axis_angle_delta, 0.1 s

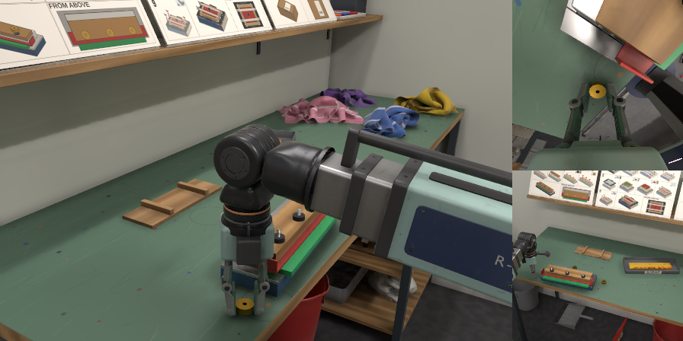R 557 31 21, 0 0 -100, -81 -59 0, 27. Base. Camera 235 565 469, 47 -81 -36, -86 -51 3

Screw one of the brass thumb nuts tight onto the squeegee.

position: 0.0 0.0 2.0; rotation: 0.00 -0.02 1.00 0.3; gripper: 2.1
base: 0.0 0.0 0.0
